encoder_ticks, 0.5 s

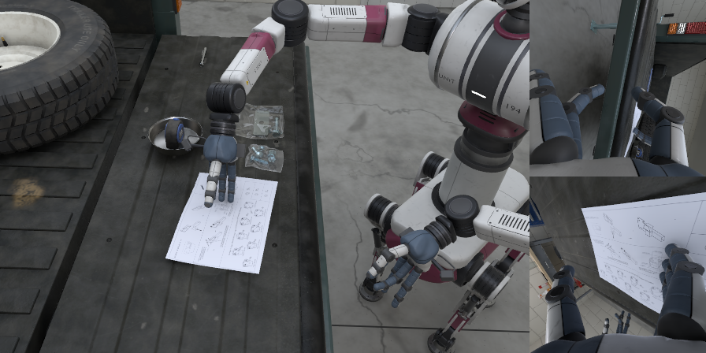R joints 110 51 77 74 110 41 -23, 785 -303 63, 51 40 -77, -60 -47 -64, 126, tips 0 -76 145, 23 74 147, 0 74 147, -23 74 147. L joints 93 37 70 119 -7 67 96, 649 74 4, 88 -25 -41, 36 -20 91, 39, tips 0 29 145, 23 -98 133, 0 -28 147, -23 -102 129. Torso joints 119. Camera 1270 353 882, -51 -53 -68, -73 69 2
3300,2628,2919,2894,3295,2515,1785,126,0,-76,145,23,74,147,0,74,147,-23,74,147,3108,2472,2840,3401,1969,2809,3141,39,0,29,145,23,-98,133,0,-28,147,-23,-102,129,119

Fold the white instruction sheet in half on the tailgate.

3296,2611,2923,2894,3301,2520,1771,126,0,-76,145,23,75,147,0,74,146,-23,74,146,3108,2472,2840,3401,1969,2809,3140,39,0,29,145,23,-101,131,0,-28,147,-23,-103,129,119
